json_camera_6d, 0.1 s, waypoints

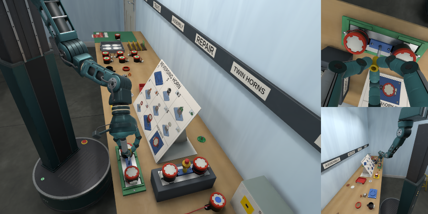R -116 159 732, 8 85 52, -4 -52 85, 10, tips 0 -13 152, 11 7 152, -12 7 152. Base. Camera 685, 8 -79 -60
{"arm": {"position": [-0.116, 0.159, 0.732], "rotation": [-0.996, 0.092, 0.011, -0.039, -0.522, 0.852], "gripper": 0.010, "thumb": [0.000, -0.013, 0.152], "index": [0.011, 0.007, 0.152], "middle": [-0.012, 0.007, 0.152]}, "base": [0.000, 0.000, 0.000]}

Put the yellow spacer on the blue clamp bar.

{"arm": {"position": [-0.119, 0.167, 0.738], "rotation": [-0.996, 0.092, 0.005, -0.045, -0.535, 0.843], "gripper": 0.000, "thumb": [-0.001, -0.004, 0.148], "index": [-0.001, 0.003, 0.145], "middle": [0.002, -0.001, 0.144]}, "base": [0.000, 0.000, 0.001]}
